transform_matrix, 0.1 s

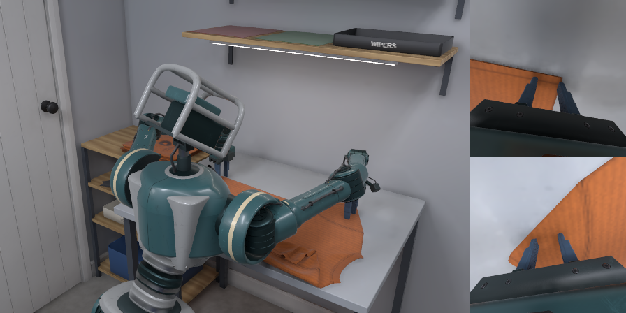R 625 -220 817, -1 -1 -100, -100 0 1, 39. L 557 322 820, -1 0 -100, 100 0 -1, 39. Base. Camera -720 -771 1601, 72 58 -38, 63 -77 2
right matrix: 0.002 -1.000 -0.013 0.625 -1.000 -0.002 -0.005 -0.220 0.005 0.013 -1.000 0.817; gripper: 0.039
left matrix: 0.000 1.000 -0.006 0.557 1.000 0.000 0.000 0.322 0.000 -0.006 -1.000 0.820; gripper: 0.039
base: 0.000 0.000 0.000

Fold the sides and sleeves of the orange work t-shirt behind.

right matrix: 0.002 -1.000 -0.013 0.625 -1.000 -0.002 -0.005 -0.220 0.005 0.013 -1.000 0.814
left matrix: 0.000 1.000 -0.006 0.557 1.000 0.000 0.000 0.322 0.000 -0.006 -1.000 0.817
